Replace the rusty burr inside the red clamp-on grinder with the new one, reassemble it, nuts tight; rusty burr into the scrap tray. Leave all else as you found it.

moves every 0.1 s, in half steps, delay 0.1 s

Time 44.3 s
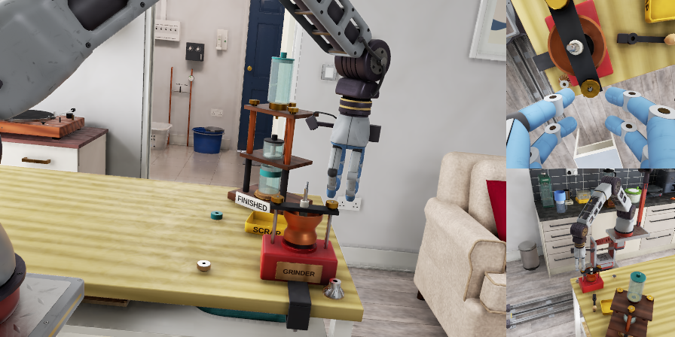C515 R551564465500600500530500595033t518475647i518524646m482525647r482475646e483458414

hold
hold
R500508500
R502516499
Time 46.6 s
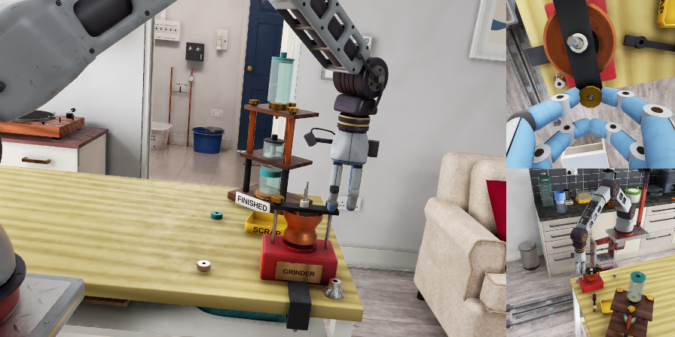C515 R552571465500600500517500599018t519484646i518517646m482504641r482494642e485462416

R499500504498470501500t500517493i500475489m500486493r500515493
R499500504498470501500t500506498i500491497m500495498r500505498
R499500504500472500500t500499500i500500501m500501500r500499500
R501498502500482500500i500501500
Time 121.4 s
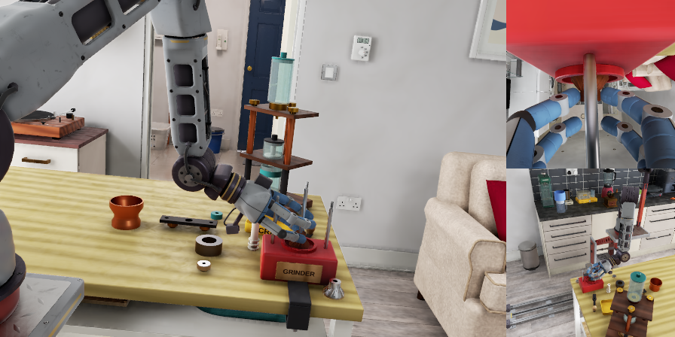C515 R534585466591542500500500600019t519483647i518518647m482518646r482483646e462468442

Ri500500499m500496500r500505500
Rt500499499m500496500r500505500
Rm500496500
Rm500496500
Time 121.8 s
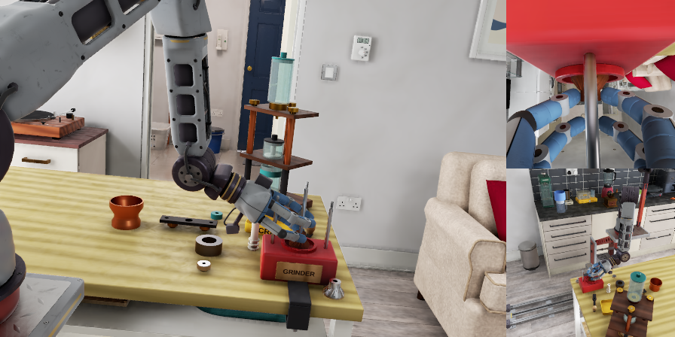C515 R534585466591542500500500600021t518482646i518519647m482514646r482488647e462468441

Rt500505499i500493498m500495498r500506498
Rt500513495i500481492m500484492r500517491
Rt500521491i500470485m500475485r500527484
Rt500521490i500469484m500476486r500525485
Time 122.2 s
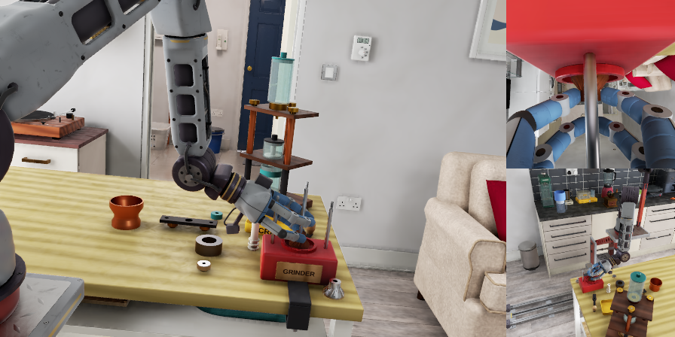C515 R534585466591542500500500600018t518484646i518517646m482508644r482494644e462468441

R498498501t500521490i500469484m500477487
R498486501
R497470499
R497452499
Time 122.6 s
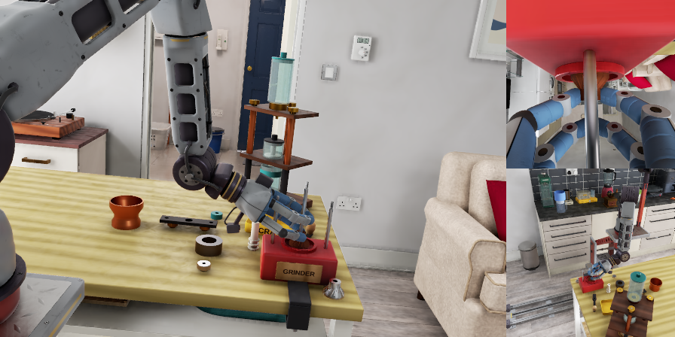C515 R535583466591542500500500600015t519485646i518516646m482506643r482496643e462466440

R497440499
R496430499
R496430499
R496432499
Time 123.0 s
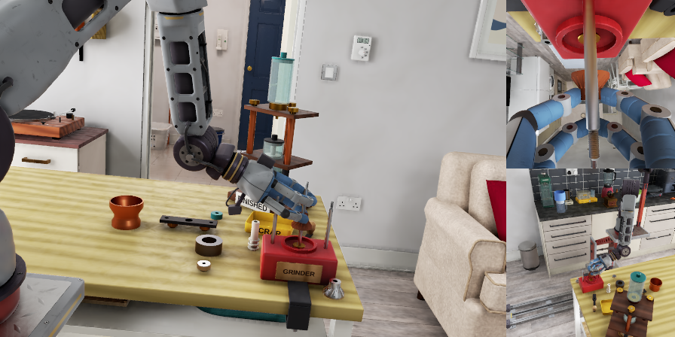C515 R535572466591542500500500600016t519485646i518516646m482506643r482496643e458457434

R498434501
R497432499
R496432499
R496434499
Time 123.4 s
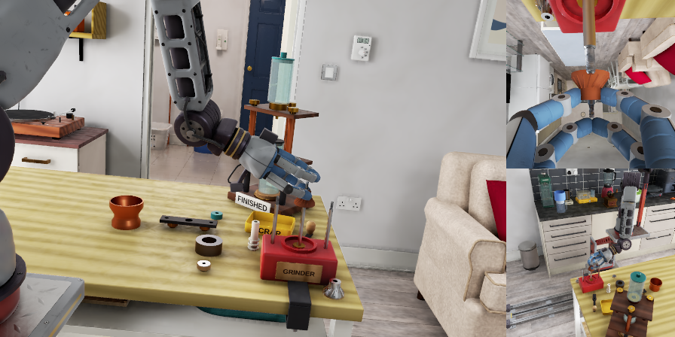C515 R535559466591542500500500600015t519485646i518516646m482506643r482496643e454449427

R496440499
R497452499
R497464499
R498480501
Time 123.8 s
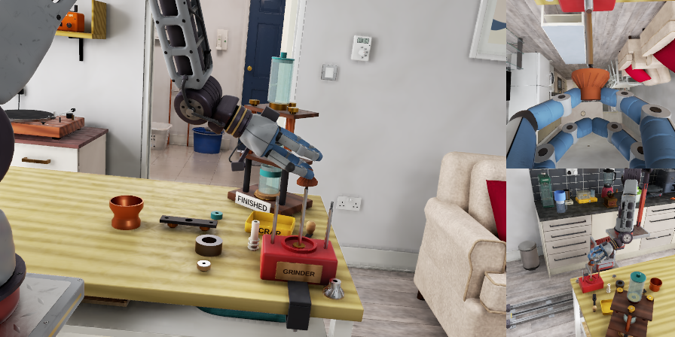C515 R534551466591542500500500600015t519485646i518516646m482506643r482496643e452445422

hold
hold
hold
R500498500t500519491i501472486m500479488r500521487
R500492500t500517492i501474488m500481490r500519489
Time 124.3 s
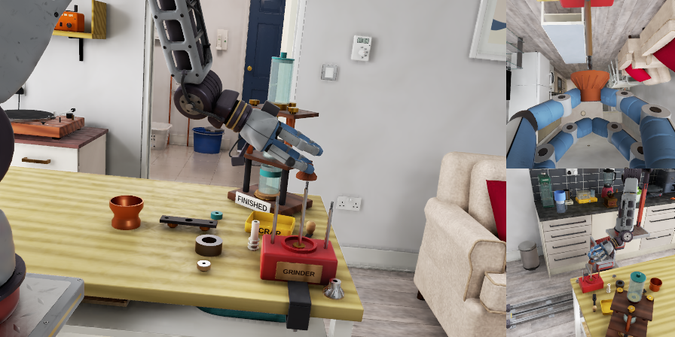C515 R534549466591542500500500600015t518485646i518516646m482506643r482496643e451443421

R499478503500496500500t500516493i501476489m500483492r500517491
R498470507500490500500t500515494i501478490m500484493r500516492
R499476515500486500500t500514494i501479491m500485493r500515492
R497492527500486500500m500486493r500514492
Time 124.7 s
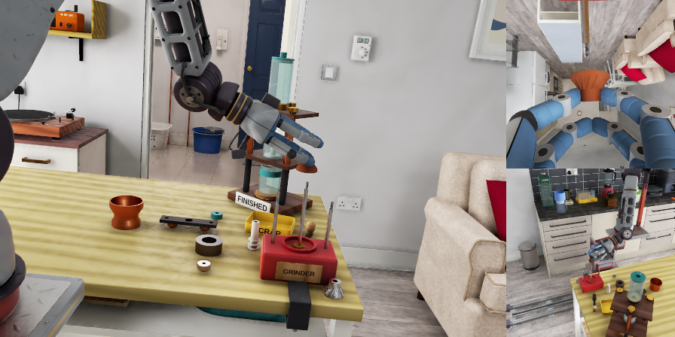C515 R534545467591542504496500600015t519485646i518516646m482506644r482496644e449441418

R495510544500484500500t500513495i501480492r500514493
R491524558500482500500i501480492m500487494
R490536567500482500500
R488540572500480500500i501481492r500513493
